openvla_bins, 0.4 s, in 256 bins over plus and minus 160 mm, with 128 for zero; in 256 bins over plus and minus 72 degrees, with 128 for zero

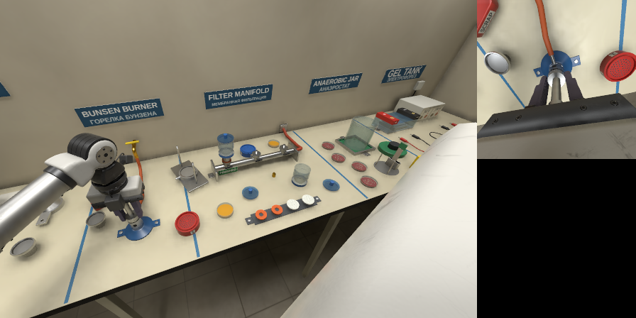R -301 155 543, 0 77 64, 96 -17 21, 33. Base. Camera 535, 0 -78 -63

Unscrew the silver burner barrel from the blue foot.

128 128 128 128 106 109 50 128 128 128
